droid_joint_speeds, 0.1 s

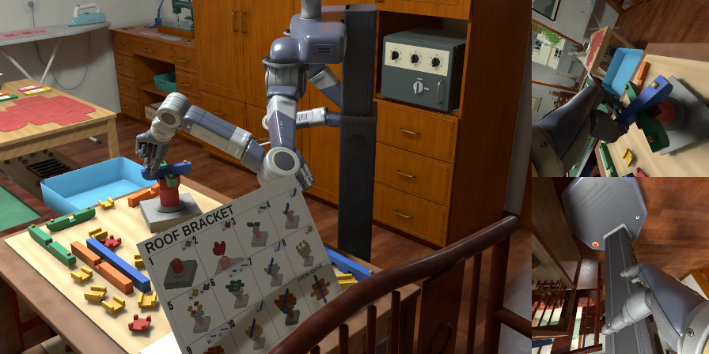R joints -3 -34 9 112 39 -115 77, 85 -82 763, -42 90 -13, -31 -27 -91, 96, tips 15 -12 123, 21 106 124, 4 106 125, -13 107 122, -28 104 102. L joints 89 59 -65 102 85 -82 -60, 437 376 965, 28 14 -95, -53 85 -3, 14, tips 15 -32 124, 23 -61 126, 6 -62 125, -10 -42 56, -22 -42 51. Torso joints 558. Base. Camera -141 1844 1606, 16 -90 -40, -99 -16 -3

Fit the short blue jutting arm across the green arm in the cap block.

[0.00, 0.00, 0.00, 0.00, 0.00, 0.00, 0.00, 0.00, 0.000, 0.000, 0.000, 0.000, 0.000, 0.000, 0.000, 0.000, 0.000, 0.000, 0.000, 0.000, 0.000, 0.000, 0.000, 0.02, -0.06, -0.04, -0.01, -0.05, 0.02, -0.04, 1.00, 0.000, 0.000, 0.000, 0.000, 0.000, 0.000, 0.000, 0.000, 0.000, 0.000, 0.000, 0.000, 0.000, 0.000, 0.000, 0.000, 0.000, 0.000, 0.00]
